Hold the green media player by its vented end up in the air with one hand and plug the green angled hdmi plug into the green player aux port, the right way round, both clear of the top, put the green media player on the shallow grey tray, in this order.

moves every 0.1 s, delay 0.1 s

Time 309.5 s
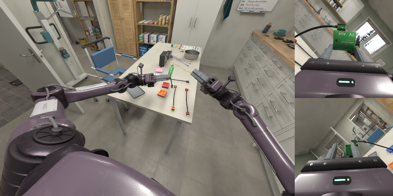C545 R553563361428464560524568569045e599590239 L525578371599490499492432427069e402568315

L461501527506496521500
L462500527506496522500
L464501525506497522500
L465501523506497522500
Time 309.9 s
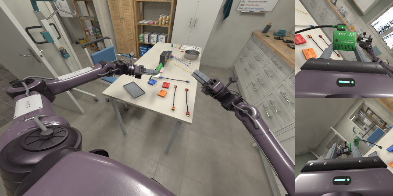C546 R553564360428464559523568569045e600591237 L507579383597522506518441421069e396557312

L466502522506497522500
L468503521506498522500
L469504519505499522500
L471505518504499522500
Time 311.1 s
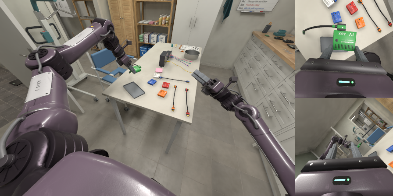C546 R553564360428464559523568570045e600591237 L468591408538590519554495416069e415538325

L485540508e505507504
L490542503501500501500e501513503
L494541499e499517502
L498538496
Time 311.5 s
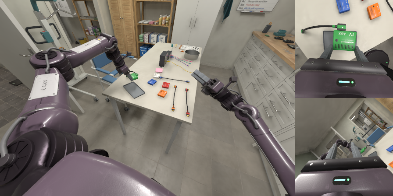C546 R553564360428464559523568570045e600591237 L462610411532593520554499416069e416540326

L501536494
L502534494
L502531494
L502527495
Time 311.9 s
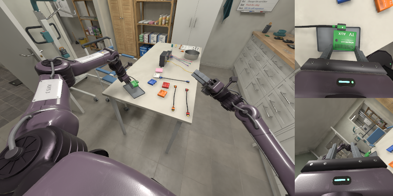C546 R553564360428464559523568570045e600591237 L462626410532593520554500416069e415546326

L502518495
L501510496
L501503497
hold
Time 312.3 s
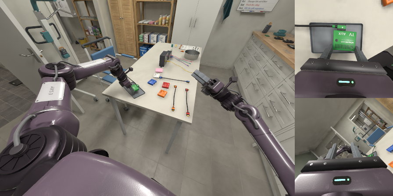C546 R553564360428464559523568570045e600591237 L463634409532592520554500416069e414550326

hold
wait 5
L501500499
L501504499
L500509498
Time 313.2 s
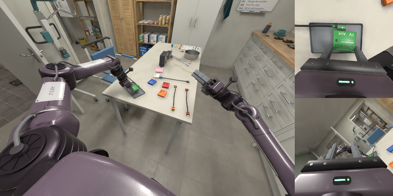C546 R553564360428464559523568570045e600591237 L463634409532592520554500416069e415550326

L500511498
L500510499500499500500
L500509499
L500505498
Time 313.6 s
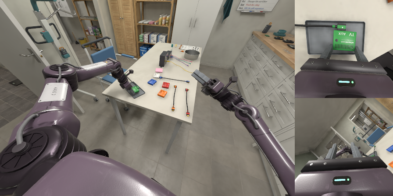C546 R553564360428464559523568570045e600591237 L463639409532593520554499416069e416552327

L500502498
L500500498
hold
L501499498
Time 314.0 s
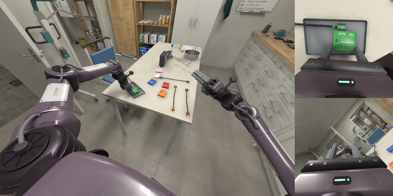C546 R553564360428464559523568570045e600591237 L463642409532592520554500416069e416553327

hold
L501499498500500500512
hold
hold
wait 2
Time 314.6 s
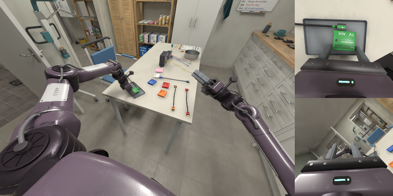C546 R553564360428464559523568570045e600591237 L463642409532593520554500416081e416553327

L500496498
L500492498
L499486498
L499481497
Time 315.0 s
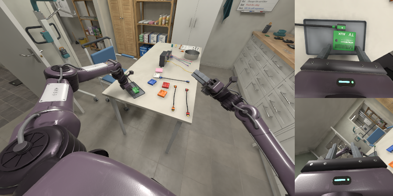C546 R553564360428464559523568570045e600591237 L463640409532592520554499416081e416552327

L497475494
L494470490
L492466486
L490466484
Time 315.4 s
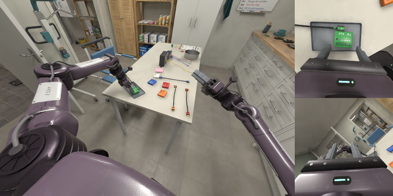C546 R553564360428464559523568570045e600591237 L462630407532592521554500416081e411549324

L490469484
L492474486
L494482489
L497488493
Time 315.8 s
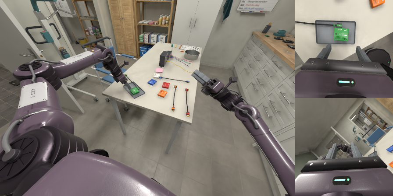C546 R553564360428464559523568570045e600591237 L458617401532592521555500416081e404546319

L499494496
hold
hold
hold
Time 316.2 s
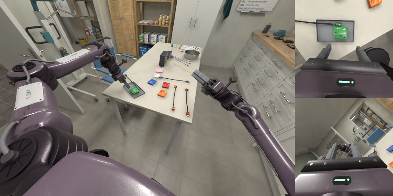C546 R553564360428464559523568570045e600591237 L457614399532592520554500416081e402546318

hold
hold
hold
hold
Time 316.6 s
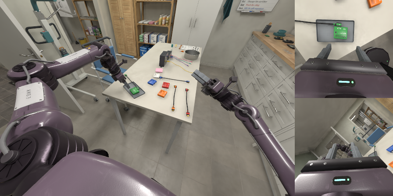C546 R553564360428464559523568570045e600591237 L457614399532593520554499416081e402546318

hold
hold
hold
hold
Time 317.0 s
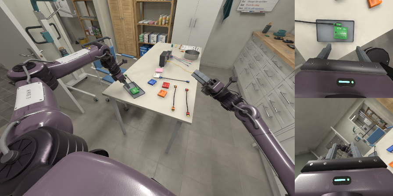C546 R553564360428464559523568570045e600591237 L457614399532593520554499416081e402546318

done
